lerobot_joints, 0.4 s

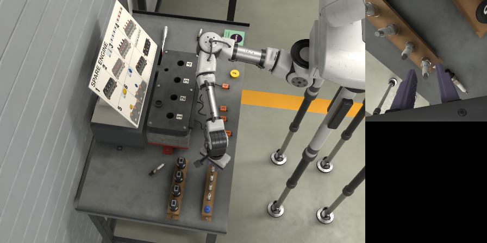R joints 9 99 -101 119 92 -76 49, 520 323 84, 0 1 -100, 87 -50 0, 30. Torso joints 643. Base. Camera 530 1017 1681, 8 -48 -87, -99 -16 0
{"j1.pos": 9.1, "j2.pos": 98.7, "j3.pos": -100.8, "j4.pos": 118.9, "j5.pos": 92.1, "j6.pos": -76.0, "j7.pos": 48.8, "grip.pos": 27, "t1.pos": 642.6, "forward.pos": 0.0, "left.pos": 0.0, "turn_left.pos": 0.0}

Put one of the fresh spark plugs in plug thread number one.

{"j1.pos": 9.1, "j2.pos": 98.5, "j3.pos": -101.0, "j4.pos": 118.8, "j5.pos": 91.8, "j6.pos": -75.8, "j7.pos": 48.8, "grip.pos": 0, "t1.pos": 642.7, "forward.pos": 0.0, "left.pos": 0.0, "turn_left.pos": 0.0}
